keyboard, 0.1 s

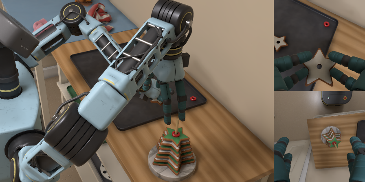R 84 542 671, 0 100 0, -37 0 93, 112, tips 19 -66 131, 19 66 131, -19 66 131, -19 -66 131. L 127 821 1039, 54 72 44, 76 -18 -63, 24, tips 19 22 109, 19 -19 109, -19 -28 113, -19 27 112. Base. Camera 912, 2 61 79, 100 -4 0

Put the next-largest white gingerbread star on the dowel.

L> d1 r18 s6 i1 e4 x1
